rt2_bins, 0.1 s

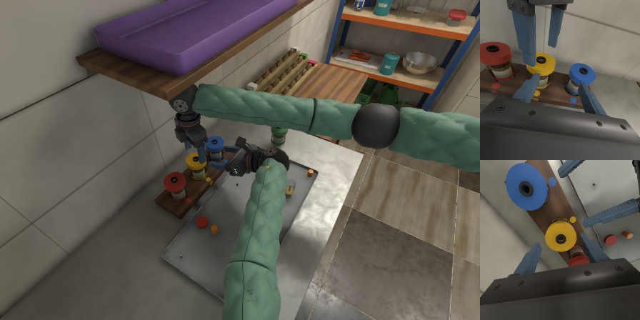R 1044 -181 138, 0 0 -100, -95 31 0, 76. L 977 -227 115, 93 0 -37, 0 -100 0, 75. Base. Camera 599 232 725, 37 -57 -73, -84 -54 -1

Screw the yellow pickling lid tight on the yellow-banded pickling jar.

0 128 128 127 128 128 160 78 128 137 125 128 128 128 81 128 128 128
